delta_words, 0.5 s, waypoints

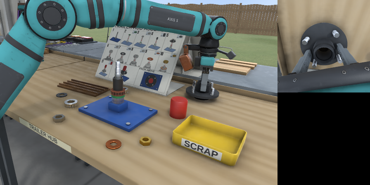R 270 271 814, 0 100 0, -27 0 -96, 69. Base. Camera 325, 1 36 93, 100 -3 0

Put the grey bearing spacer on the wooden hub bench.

R left 17 up 79 near 9 tipaway 0 B500500500
